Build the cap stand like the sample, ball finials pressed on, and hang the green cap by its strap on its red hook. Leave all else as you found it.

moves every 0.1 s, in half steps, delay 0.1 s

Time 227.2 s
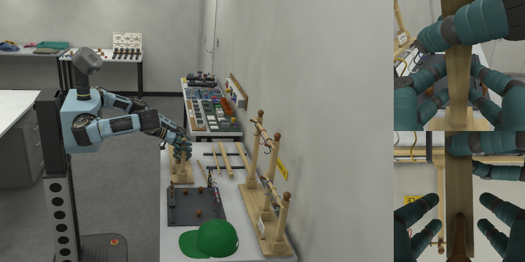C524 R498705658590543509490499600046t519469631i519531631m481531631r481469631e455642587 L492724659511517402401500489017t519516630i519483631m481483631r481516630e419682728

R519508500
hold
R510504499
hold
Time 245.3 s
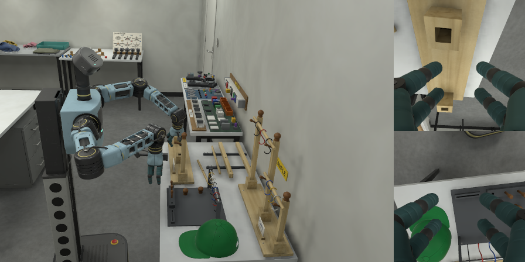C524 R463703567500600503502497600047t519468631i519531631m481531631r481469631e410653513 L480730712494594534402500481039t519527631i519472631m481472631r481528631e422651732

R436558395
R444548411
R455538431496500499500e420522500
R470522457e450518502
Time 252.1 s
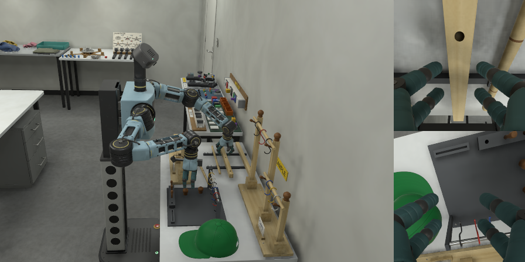C524 R502714581500600500512500599047t519468631i519531631m481531631r481469631e431662551 L558755733497594534400500491039t519527631i519472631m481472631r481528631e498669748

hold
hold
L496500501
hold
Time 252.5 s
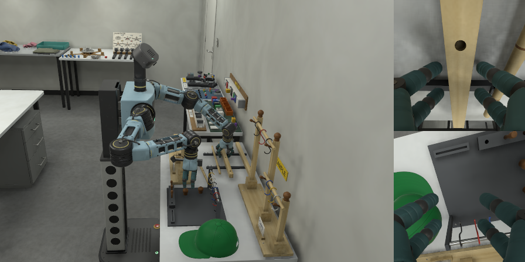C524 R502714581500600500512500599047t519468631i519531631m481531631r481469631e431662551 L558757733497594534400500491039t519527631i519472631m481472631r481528631e498672746

hold
hold
Lt500494500i500505500m500505500r500494500
hold
Lt500494500i500505500r500494500
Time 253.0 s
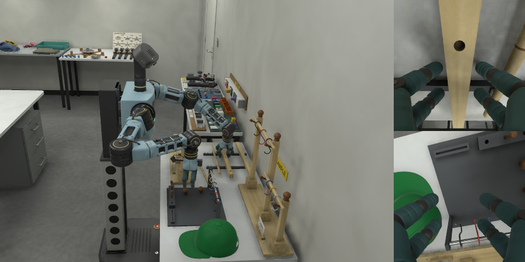C524 R502714581500600500512500599047t519468631i519531631m481531631r481469631e431662551 L558757733497594534400500491034t519525631i519474631m481474631r481525631e498672746

Lt500494500i500505500m500505500r500494500
Lt500494500i500505500m500505500r500494500
Lt500494500i500505500r500494500
Li500505500m500505500r500494500
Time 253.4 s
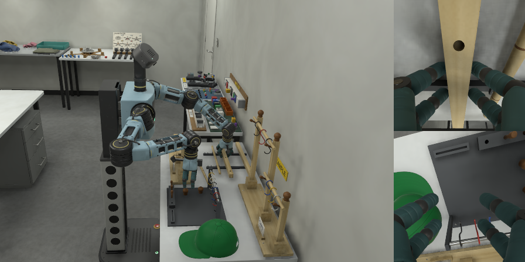C524 R502714581500600500512500599047t519468631i519531631m481531631r481469631e431662551 L558757733497594534400500491022t519518632i519479631m481479631r481518631e498672746

Lt500498500i500501500m500501500r500498500
Lt500486494i500520492m500519492r500481491
Lt499475486i500536479m500536480r500465478
Lt499468479i500546467m500545468r500456466
Lt500469481r500457468
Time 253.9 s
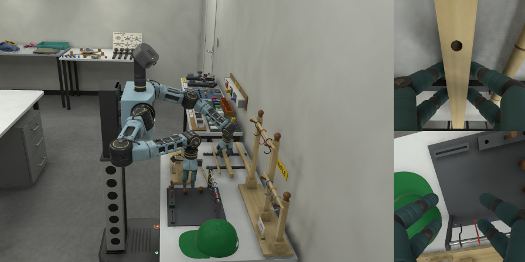C524 R502714581500600500512500599047t519468631i519531631m481531631r481469631e431662551 L558757733497594534400500491017t519515631i519481631m481481631r481515631e498672746

L498486501t500470482r500458469
L498466501m500545468r500459469e505474509
L500440500497498497500
L502420499494496494500
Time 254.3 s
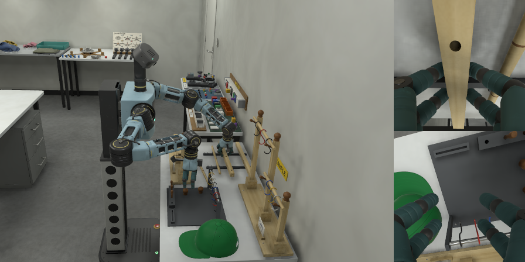C524 R502714581500600500512500599047t519468631i519531631m481531631r481469631e431662551 L558755733497594535400500491017t519514630i519481631m481481631r481514630e498671747

L505414496485492488500
L507420491476490481500
L510432486471486476500
L511442483467484473500
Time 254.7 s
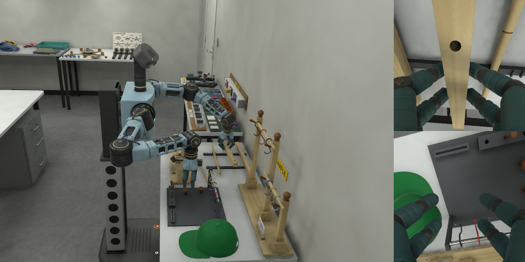C524 R502714581500600500512500599047t519468631i519531631m481531631r481469631e431662551 L559742731503596526401507487017t519514630i519481631m481481631r481514630e498662755

L513446483465484472500e478472560
L511450482464482470500e473472562
L508450480464482470500
L506454481465482472500
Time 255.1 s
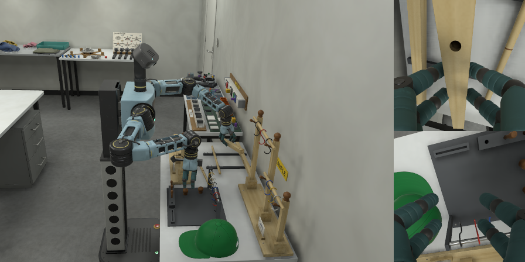C524 R502714581500600500512500599047t519468631i519531631m481531631r481469631e431662551 L562733728517598509405519475017t519514630i519481631m481481631r481514630e494656766

L504456480463482473500
L502458480463482473500
L499458479463482473500
L499460477463482473500
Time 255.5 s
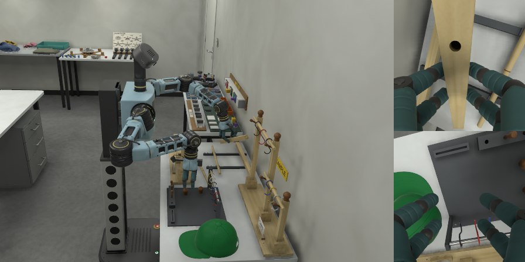C524 R502714581500600500512500599047t519468631i519531631m481531631r481469631e431662551 L563726724533594492412527461017t519514630i519481631m481481631r481514630e489654775

L496462476464482474500
L493464475462480475500
L491466474462480475500
L488468472462480475500t500471483i500545466m500545467
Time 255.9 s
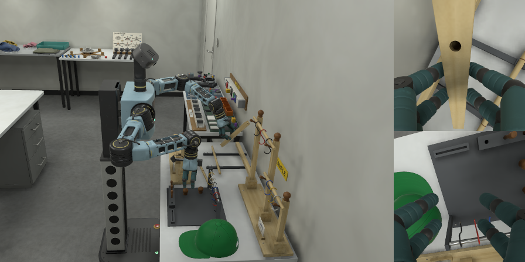C524 R502714581500600500512500599047t519468631i519531631m481531631r481469631e431662551 L563720719548585477422529445017t519514630i519481631m481481631r481514630e483655782

L486468471464480476500e471514527
L483470468464478476500e476518521
L479472465462478477500e477522519
L478472461463476479500e481534513
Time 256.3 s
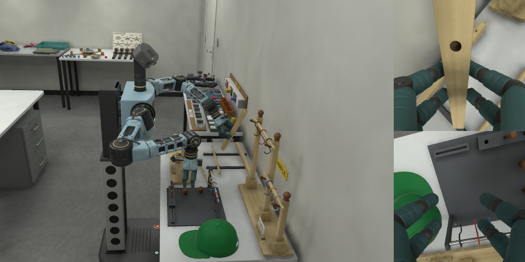C524 R502714581500600500512500599047t519468631i519531631m481531631r481469631e431662551 L561714714562572468433527430017t519514630i519481631m481481631r481514630e478657787

L477472457463476479500
L474474454466474480500
L472472448466472480500
L472470444466470480500
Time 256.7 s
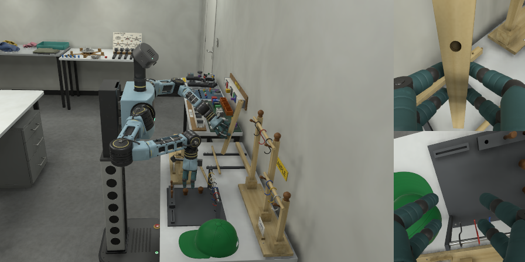C524 R502714581500600500512500599047t519468631i519531631m481531631r481469631e431662551 L559711708573559464445519419017t519514630i519481631m481481631r481514630e475664789

L472466436468468479500e514574466
L473462427470464481500e523590443
L474454418475462483500e530606416
L479446410478458484500e536612384
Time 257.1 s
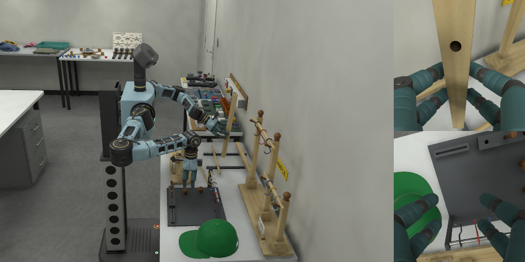C524 R502714581500600500512500599047t519468631i519531631m481531631r481469631e431662551 L554704696585543471464507407017t519514630i519481631m481481631r481514630e477675784

L485444412483460489500e535602367
L490450423489466491500e528580368
L494464445494476496500e517554397
L496478470499486496500
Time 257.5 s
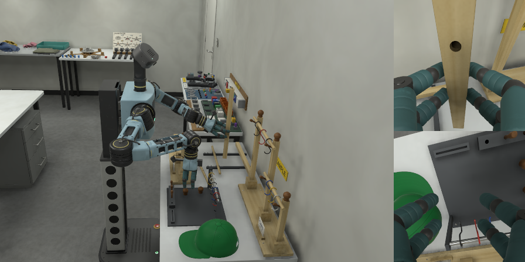C524 R502714581500600500512500599047t519468631i519531631m481531631r481469631e431662551 L552696682592536486485500401017t519514630i519481631m481481631r481514630e483692765

hold
hold
hold
hold
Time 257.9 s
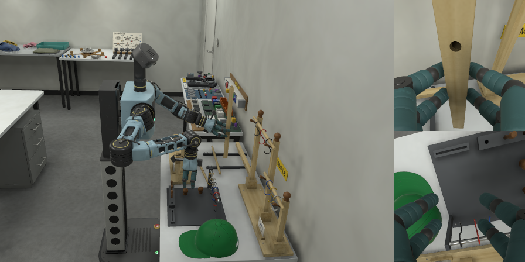C524 R502714581500600500512500599047t519468631i519531631m481531631r481469631e431662551 L552694680593535490490500401017t519514630i519481631m481481631r481514630e484695757

B499500500
Lt500472484r500459470 B493501503
B482503509
B469506515
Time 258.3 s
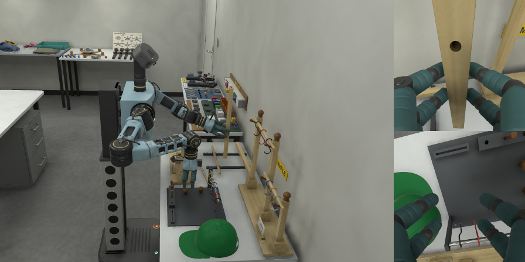C524 R501715582500600500511500599047t519468631i519531631m481531631r481469631e431662551 L551694680593535491490500400017t519514630i519481631m481481631r481514630e483695757

B457508521
B447509525
B441510528
B437511530
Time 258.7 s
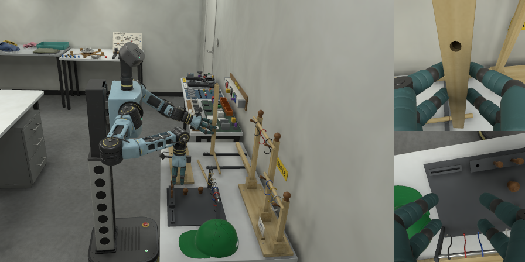C524 R487714589500600500505500600047t519468631i519531631m481531631r481469631e420662554 L530694691594534497496500400017t519514630i519481631m481481631r481514630e461695762

B437511530
B439510529
B444509527
B452508523
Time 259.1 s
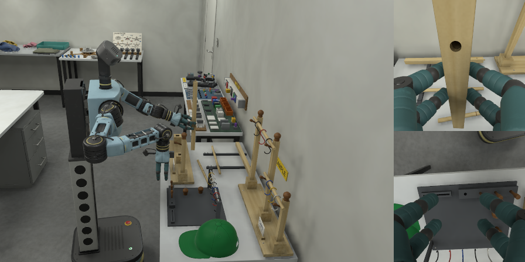C524 R467714597500600500496500600047t519468631i519531631m481531631r481469631e404662556 L501694702594534505505500400017t519514630i519481631m481481631r481514630e426695767

B463507518
B475505512
B487503507
hold
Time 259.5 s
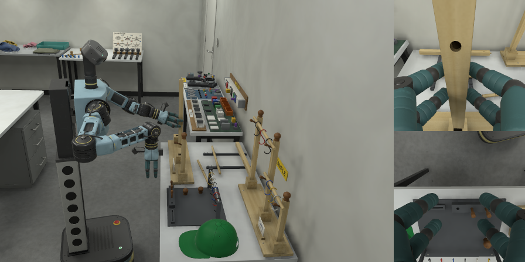C524 R456714600501600500491500600047t519468631i519531631m481531631r481469631e394662557 L484694707594534509510500401017t519514630i519481631m481481631r481514630e404695769

hold
hold
hold
hold
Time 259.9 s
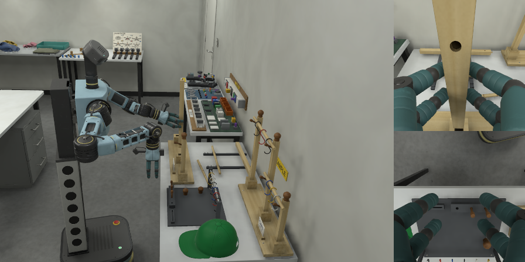C524 R457715600500600500491500600047t519468631i519531631m481531631r481469631e394662557 L486694707593535510510500401017t519514630i519481631m481481631r481514630e403695769

hold
hold
Lt500472485m499545466
hold
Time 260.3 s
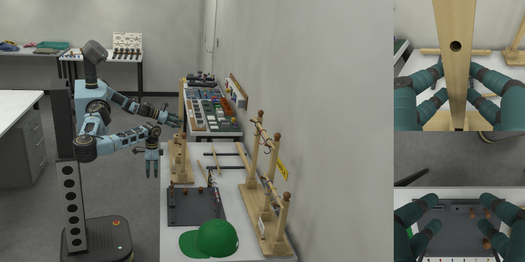C524 R457714600500600500491500600047t519468631i519531631m481531631r481469631e394662557 L485694707593535510510500401017t519514630i519481631m481481631r481514630e402695769

Li499545465m499545466r499459471
hold
hold
R513512508t500502500i500498500m500498500r500502500 L500518500e489518493
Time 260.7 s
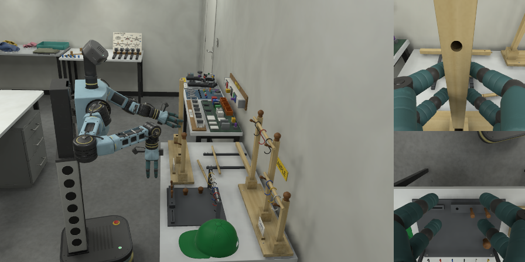C524 R457714600500600500491500600047t519468631i519531631m481531631r481469631e394662557 L485694707593535510510500401017t519514630i519482631m481482630r481515630e402695769

R531526515t500511500i500490500m500490500r500505500 L504540499e478534484
R555546525 L504554499e468546479
R572562532t500504500i500495500m500495500r500505500 L504556501e466546480
R585572538t500503500i500496500m500496500r500505500 L500538500e474532486
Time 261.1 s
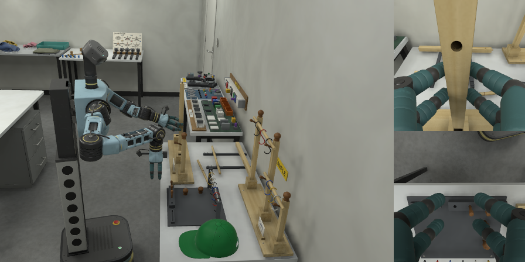C524 R463719603500600500491500600030t519477631i519524631m481523631r481473631e399661557 L486700707593535510510500401017t519514630i519482631m481482630r481515630e400699767

R590578541r500505500 L498520501
R590578541t500502500r500503500
R586580540501500497500t500505499i500492498m500492498r500508498
R566580532t500501500i500498500m500497500r500503500
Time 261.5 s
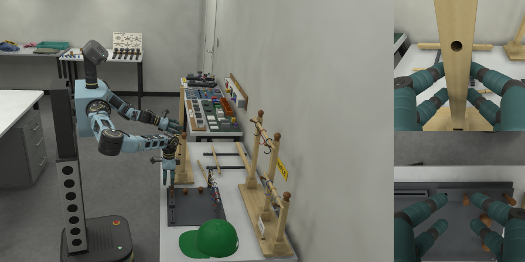C524 R478732609499600499491500600026t519479631i519521631m481521631r481477631e418656562 L486704707593535510510500401017t519514630i519482631m481482630r481515630e396703765

R541580522t500499500i500501500m500501500r500501500
R518570511t500498501i500503501 L496498501
R506556504
R501534502
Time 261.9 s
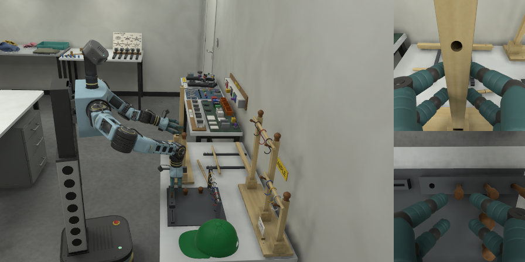C524 R485745612499600500491500600025t519479631i519520631m481520631r481480631e430657569 L486704707593535510510500401017t519514630i519482631m481482630r481515630e396704765

R498516501
hold
hold
hold
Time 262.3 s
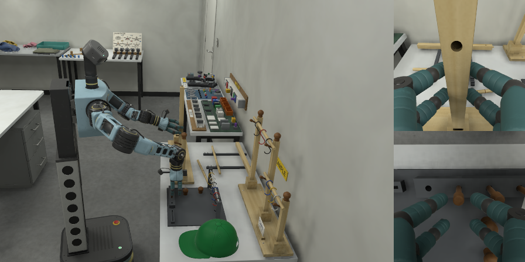C524 R485749612500600500491500600025t519479631i519520631m481521631r481480631e432658570 L486704707593535510510500401017t519514630i519482631m481482630r481515630e396704765

hold
L498502501502500499500e496506495
L497504499e492512490
L496506499504500499500e489516487
L495508498e489516487
L496510499e490514489
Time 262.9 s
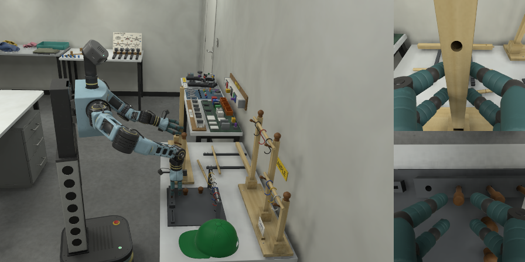C524 R485749612500600500491500600025t519479631i519520631m481521631r481480631e432658570 L486705707593534510510501401017t519514630i519482631m481482630r481515630e395705764

L496512499e494508494
L496514501
L498514501
L498512501
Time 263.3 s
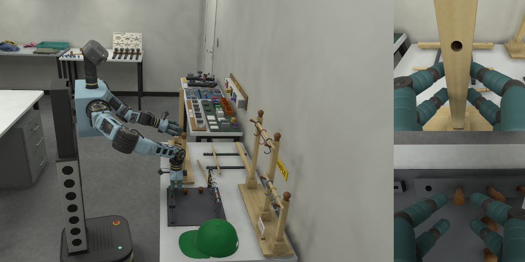C524 R485749612500600500491500600025t519479631i519520631m481521631r481480631e432658570 L486707706593534510510502401017t519514630i519482631m481482630r481515630e394707763

L498514501e489512491
L499518503e483518487
L499520503e480520486
L499522503
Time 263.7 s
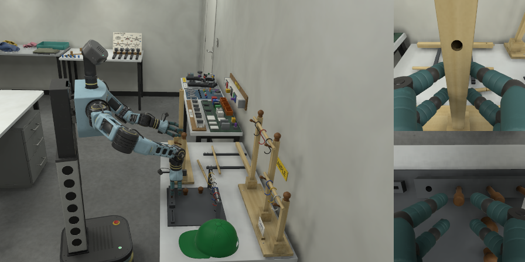C524 R485749612500600500491500600025t519479631i519521631m481521631r481480631e432658570 L486708706594533510510502401017t519515630i519482631m481482630r481515631e392708762

L499524503
L499526503
L499524503
L499524503
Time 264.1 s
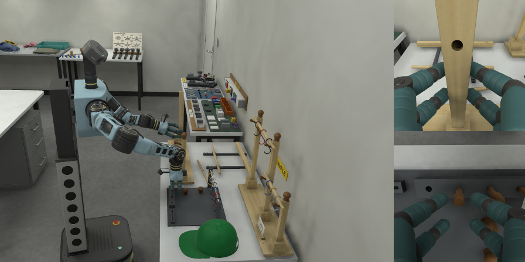C524 R485749612500600500491500600025t519479631i519521631m481521631r481480631e432658570 L486710706594533510510502401017t519515630i519482631m481482630r481515631e390710761

L499526503
L499526503
L499526503
L499526504
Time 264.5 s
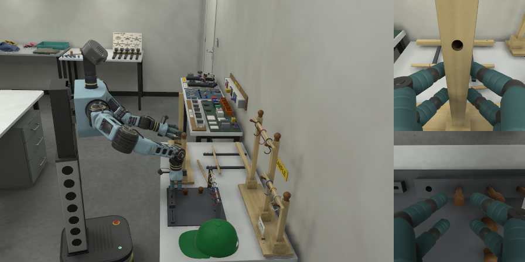C524 R485749612500600500491500600025t519479631i519521631m481521631r481480631e432658570 L486713706594533510510502401017t519515630i519482631m481482630r481515631e389711760

L499526503e487510494
L499528503e483514489
L499528503e480516486
L499528503t499470481i500544469m500543470r500457468
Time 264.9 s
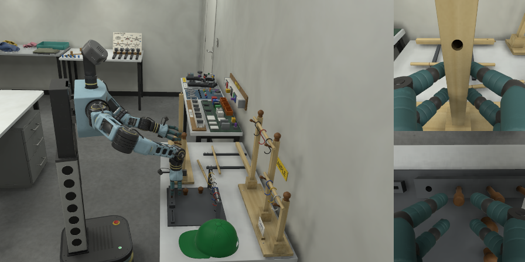C524 R485749612500600500491500600025t519479631i519521631m481521631r481480631e432658570 L486715706594533510510502401017t519515630i519482631m481482630r481515631e388712760

L499530503
L499530503
L499530503
L499532503
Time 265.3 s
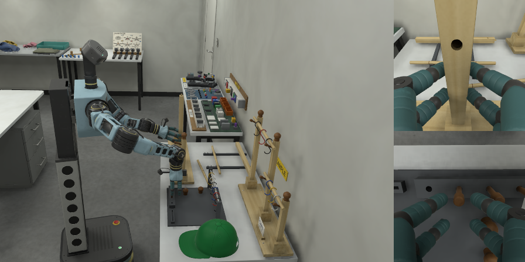C524 R485749612500600500491500600025t519479631i519521631m481521631r481480631e432658570 L486717706594533510510502401017t519514630i519482631m481482630r481515631e386713758

L498532501
L498532501
L498530501e487510492
L498532501e481514488
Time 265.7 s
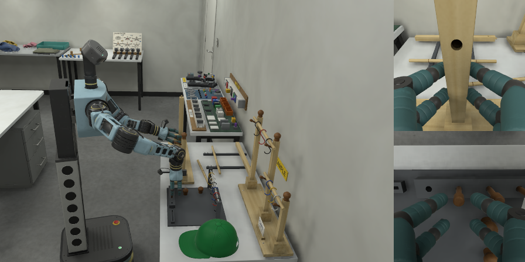C524 R485749612500600500491500600025t519479631i519520631m481521631r481480631e432658570 L486719706594533510511502401017t519514630i519482631m481482630r481515631e385714758

L498534501e480514486
L501500502500500500500e500500500
L501500502501500502500
hold
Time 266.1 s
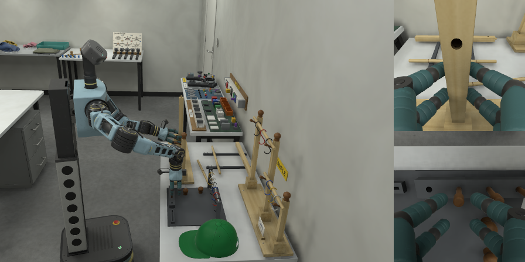C524 R484748612500600500491500600025t519479631i519521631m481521631r481480631e432658570 L486720706594532510511502401017t519514630i519481631m481482630r481515631e384715756

hold
hold
hold
Rt500502500i500499500r500501500
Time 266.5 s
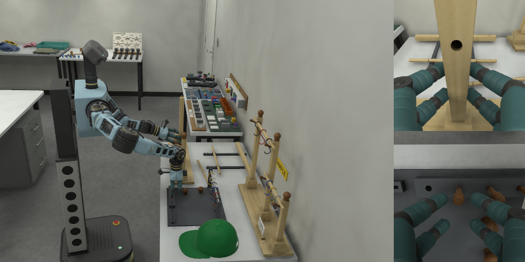C524 R485749612500600500491500600025t519479631i519521631m481521631r481480631e432658570 L486719706594533511511502401017t519514630i519481631m481482630r481515631e385714757

Rt500506500i500495500m500496500r500504500 L496502501500500500500
hold
Rt500506500i500495500r500504500
Rt500506500i500495500m500496500r500504500 L496502501500502500500
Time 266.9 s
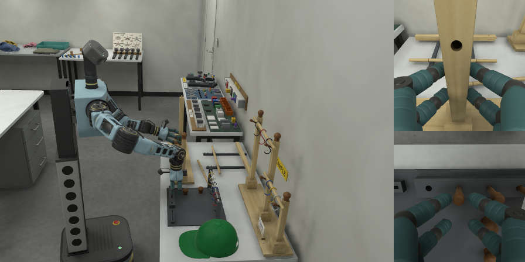C524 R485749612500600500491500600016t519484631i519517631m481518631r481483631e432658570 L486719706594534511511502401017t519514630i519482631m481482630r481515631e385714757

Rt500506500i500495500m500496500r500504500
Rt500506499i500495500m500496500r500504500
Rt500500499i500501500m500496500r500504500
Ri500500499m500496500r500504500
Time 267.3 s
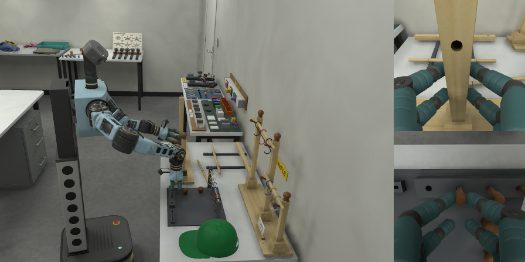C524 R485749612500600500491500600009t519489632i519514632m481514631r481487631e432658570 L486719706594534510510501401017t519514630i519482631m481482630r481515631e385714757

Ri500500499m500496500r500504500
Rm500496500r500504500
Rm500496500r500504500
Rm500496500r500504500
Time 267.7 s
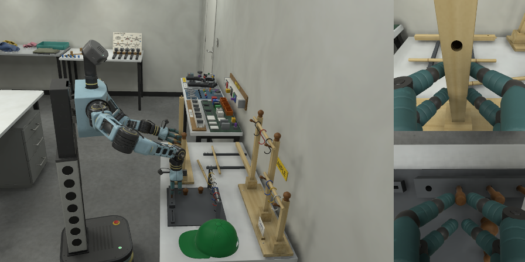C524 R485749612500600500491500600011t519488631i519515631m481510631r481491631e432658570 L486719706594534510510501401017t519514630i519482631m481482630r481515631e384714757

Rt500499500m500498500r500499500
Rt500502499i500495498m500497498r500504498
Rt500506498i500490496m500492496r500509496
Rt500509497i500486495m500489494r500513494
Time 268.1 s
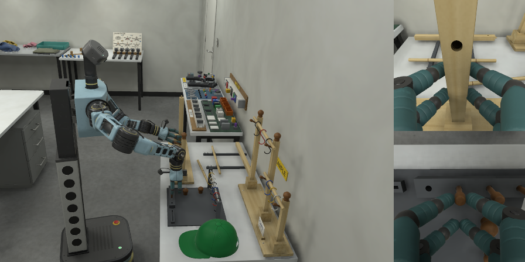C524 R485749612500600500491500600010t519488631i519514631m481507630r481493631e432658570 L486719706594534510510501401017t519514630i519482631m481482630r481515631e384714757

Rt500507497i500490496m500491496r500510495
Rr500509496
Ri500490496
hold
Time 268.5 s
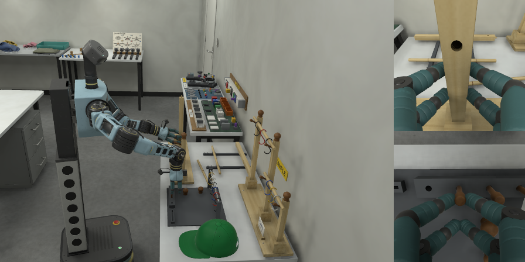C524 R485749612500600500491500600008t519489630i519513630m481506630r481495630e432658570 L486719706594534510510501401017t519514630i519482631m481482630r481515631e384714757

Rt500507498i500489496m500491496r500510495
Rm500490496
R498496501 Lt500478488i500534481m500533481r500467480
R497488499t500507497m500490495 L496502501t500493497i500511496m500511496r500489496
R499476498 L490502501t500501500i500499500m500499500r500501500
